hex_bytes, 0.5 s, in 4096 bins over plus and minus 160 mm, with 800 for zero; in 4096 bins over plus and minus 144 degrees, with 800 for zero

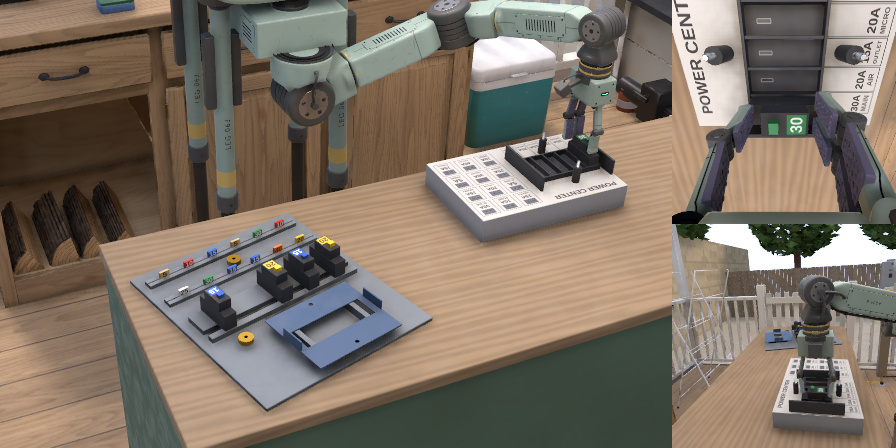R 528 1031 1839, 1 100 0, -40 0 92, 57. Base. Camera 2005, 1 56 83, 100 -2 0

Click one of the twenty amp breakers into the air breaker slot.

8957E56808008007FC857800800800
